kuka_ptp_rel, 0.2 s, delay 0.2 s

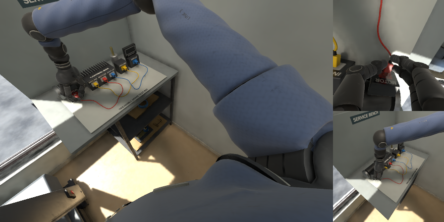R joints 104 -1 -110 76 -65 24 37, 800 237 63, -7 15 -99, -68 72 15, 7, tips 0 -13 173, 15 13 176, -15 19 179. Torso joints 589. Base. Camera 127 -30 597, 57 -23 -79, -38 -92 0

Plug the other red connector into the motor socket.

PTP_REL {A1 0.11, A2 0.03, A3 0.11, A4 0.10, A5 -0.10, A6 0.04, A7 0.06}
GRIP(0.0)
